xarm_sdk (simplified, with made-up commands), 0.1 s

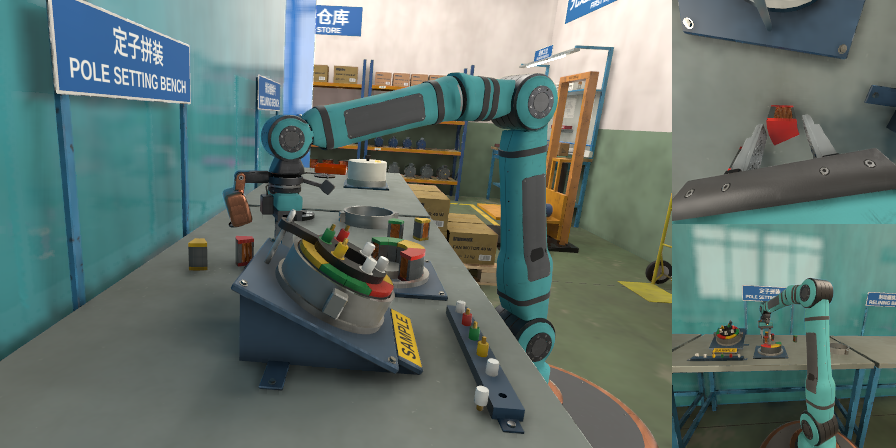R 542 429 54, 0 0 -100, -64 77 0, 51. Base. Camera 139 1194 321, 35 -91 -23, -93 -37 6
arm.set_servo_cartesian([542.5, 429.4, 53.7, 179.9, 0.1, -140.1])
arm.set_gripper_position(391)
base.move(0.0, 0.0, 0.0)

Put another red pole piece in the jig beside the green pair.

arm.set_servo_cartesian([543.2, 428.9, 54.2, 179.9, 0.1, -140.1])
arm.set_gripper_position(197)
base.move(0.1, 0.0, 0.0)
